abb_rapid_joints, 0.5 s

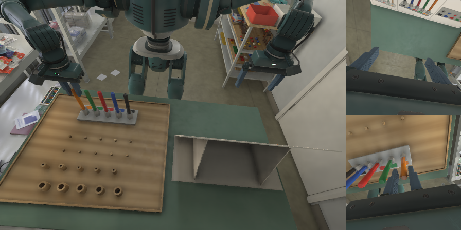R joints 90 57 -89 108 -89 92 -130, 438 -259 954, -1 -1 -100, 2 -100 1, 24. L joints -18 118 18 107 115 -81 24, 393 396 1043, 0 0 -100, 0 -100 0, 110. Torso joints 380. Base. Camera 842 98 1420, -60 3 -80, -7 99 9
T_ROB_R: MoveAbsJ [90.1,56.7,-89.0,107.8,-89.4,92.0,-129.8], vmax, fine, tool0;
T_ROB_R: g_MoveTo 23.9;
T_ROB_L: MoveAbsJ [-17.8,117.8,17.9,107.4,114.8,-80.6,24.0], vmax, fine, tool0;
T_ROB_L: g_MoveTo 110.0;
Set_torso [380.3];
Set_base [0.0,0.0,0.0];

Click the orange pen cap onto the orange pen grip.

T_ROB_R: MoveAbsJ [95.0,58.2,-85.3,107.6,-84.6,98.7,-131.1], vmax, fine, tool0;
T_ROB_R: g_MoveTo 59.9;
T_ROB_L: MoveAbsJ [-17.8,117.8,17.9,107.4,114.8,-80.5,24.1], vmax, fine, tool0;
Set_base [0.0,-0.1,0.0];
